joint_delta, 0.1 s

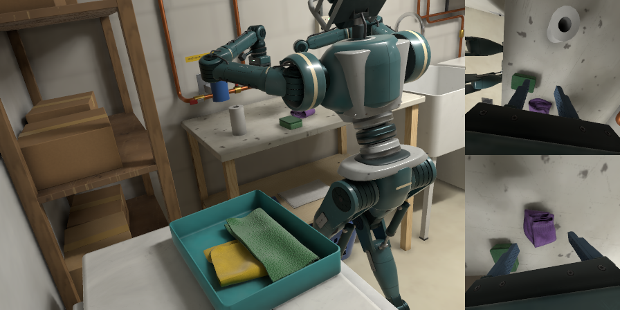R joints 108 22 -106 91 108 -80 57, 471 -60 979, -1 2 -100, 15 -99 -2, 98. L joints 104 40 -82 102 104 -104 -26, 437 159 1071, 1 0 -100, 100 0 1, 49. Torso joints 366. Base. Camera -930 816 1390, 87 -31 -38, -38 -91 -14

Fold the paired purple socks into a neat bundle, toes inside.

R520498483515509511579502 L500500500500500500500500 B500500500
